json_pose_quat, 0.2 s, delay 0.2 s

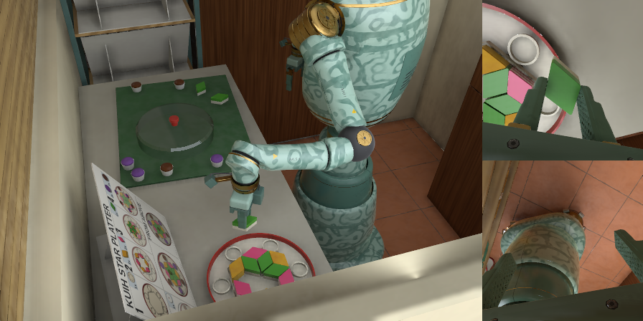R 294 -175 -7, 0 1 -100, 0 -100 -1, 110. L 20 607 91, 1 -1 -100, 31 -95 1, 35. Base. Camera -429 1288 1034, 41 -61 -67, -83 -56 0
{"right": {"position": [0.294, -0.175, -0.007], "rotation": [0.006, -1.000, 0.001, -0.002], "gripper": 0.110}, "left": {"position": [0.020, 0.607, 0.091], "rotation": [0.003, 0.987, 0.159, 0.002], "gripper": 0.035}, "base": [0.000, 0.000, 0.000]}

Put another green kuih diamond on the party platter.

{"left": {"position": [-0.037, 0.684, 0.088], "rotation": [0.000, 0.988, 0.155, 0.001], "gripper": 0.032}}
